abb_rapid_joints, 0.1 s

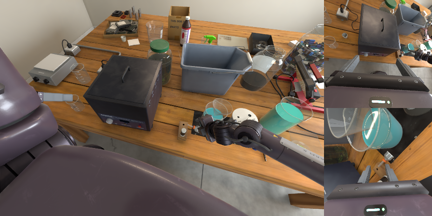R joints 64 38 -95 107 -34 -37 -7, 489 1 126, 47 38 -80, -47 -66 -59, 42. L joints 158 10 65 143 83 36 -52, 205 438 418, 67 -11 -73, 15 -95 29, 110. Torso joints 788. Base. Camera 119 33 728, 51 25 -82, 44 -90 0
T_ROB_R: MoveAbsJ [64.2,37.5,-95.0,106.8,-33.7,-36.7,-7.4], vmax, fine, tool0;
T_ROB_R: g_MoveTo 42.2;
T_ROB_L: MoveAbsJ [157.5,10.4,64.8,142.7,83.5,36.3,-51.8], vmax, fine, tool0;
T_ROB_L: g_MoveTo 110.0;
Set_torso [787.9];
Set_base [0.0,0.0,0.0];

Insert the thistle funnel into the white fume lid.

T_ROB_R: MoveAbsJ [60.9,38.4,-93.7,105.8,-30.4,-36.3,-3.2], vmax, fine, tool0;
T_ROB_R: g_MoveTo 44.2;
